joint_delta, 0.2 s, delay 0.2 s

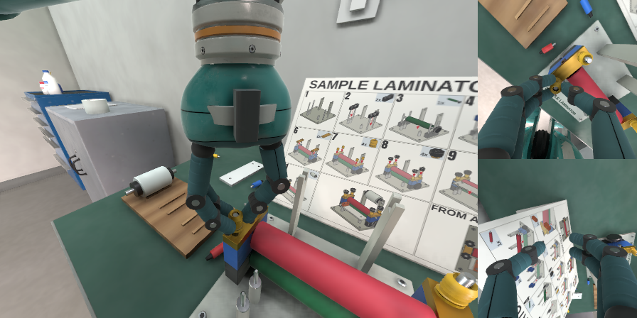R joints 135 110 -122 122 106 -85 -103, 328 -405 246, 1 0 -100, -71 70 0, 34, tips 0 -26 145, 12 25 147, -12 25 147. L joints 86 33 -69 114 -98 95 16, 341 1 130, 2 0 -100, 16 -99 0, 6, tips 0 12 145, 12 -10 147, -12 -11 147. Torso joints 480. Base. Head 0 26. Camera 200 0 266, 90 0 -44, 0 -100 0

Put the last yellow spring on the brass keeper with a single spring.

R500500500501500500500500t500500500i500500500m500500500 L494499494501492495500494t500487494i500510496m500511496 B500500500 E500500
